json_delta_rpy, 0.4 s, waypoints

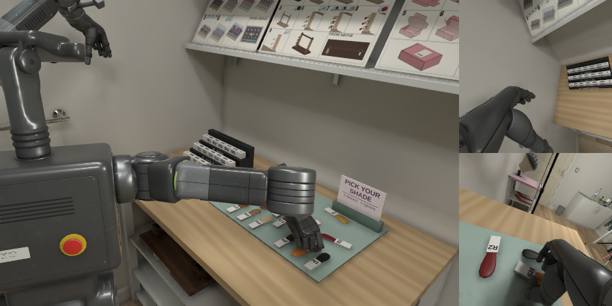R -5 -663 28, 1 -23 -97, -99 -10 2, 17, tips 17 24 106, 17 69 108, 7 44 74, -10 40 66, -22 39 60. L 509 -123 509, 7 -4 -100, -86 50 -8, 96, tips 15 12 123, 21 -106 124, 4 -106 125, -13 -107 122, -28 -104 102. Base. Camera -660 -179 650, 87 -30 -39, -31 -95 3

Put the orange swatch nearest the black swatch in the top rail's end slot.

{"right": {"position": {"x": 1.8, "y": -3.6, "z": -12.1}, "rotation": {"roll": -0.2, "pitch": 0.4, "yaw": 0.5}, "grip": 0.17, "thumb": {"thumb_x": 0.3, "thumb_y": -0.1, "thumb_z": 0.1}, "index": {"index_x": 0.0, "index_y": 0.1, "index_z": -0.1}, "ring": {"ring_x": -0.1, "ring_y": 0.5, "ring_z": -0.5}, "little": {"little_x": 0.2, "little_y": -0.5, "little_z": 0.2}}, "left": {"position": {"x": 0.0, "y": 0.0, "z": -0.1}, "rotation": {"roll": 0.0, "pitch": 0.1, "yaw": 0.0}}, "base": {"forward": 0.0, "left": 0.1, "turn_left": 0.0}}
